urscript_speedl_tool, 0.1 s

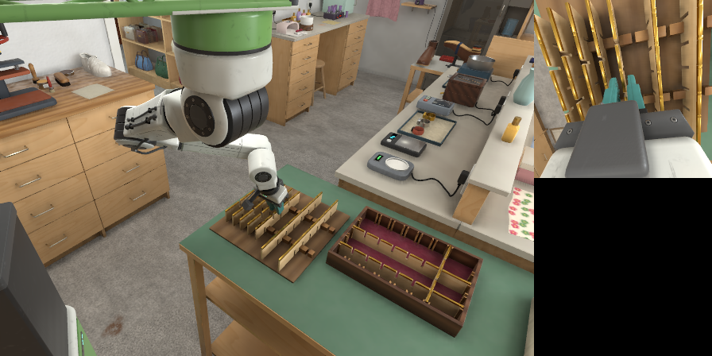R 63 721 831, 24 92 31, 79 0 -61, 18. Base. Camera 1616, 3 59 81, 100 -4 0

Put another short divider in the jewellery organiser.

speedl(in_tool([-0.016, 0.000, 0.043, 0.00, 0.00, 0.00]), a=5)
rq_move(207)
set_base([0.000, 0.000, 0.00])
